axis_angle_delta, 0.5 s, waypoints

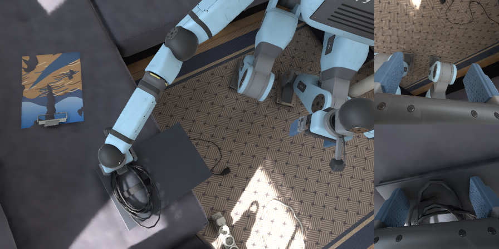R 712 -607 34, 0 0 -100, -72 69 0, 94. L 506 -75 317, 0 0 -100, 0 -100 0, 94. Camera 787 -437 941, -31 2 -95, -27 95 11

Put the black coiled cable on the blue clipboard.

right position: 0.0 0.0 0.1; gripper: 4.7
left position: 0.0 0.0 0.0
